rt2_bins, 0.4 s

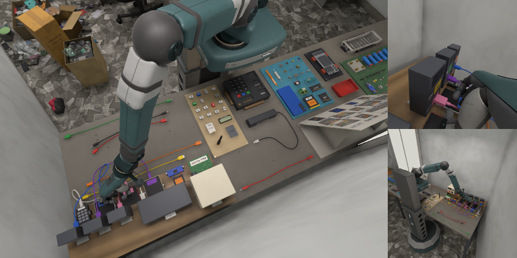R 393 -572 910, 46 -6 -89, -5 -100 4, 12, tips 17 28 107, 17 66 107, 7 44 71. Base. Camera 519 -356 1690, -33 18 -93, 40 92 3

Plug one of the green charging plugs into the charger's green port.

0 78 116 151 128 121 102 228 128 129 128 129 127 128 128 128 130 128 128 128
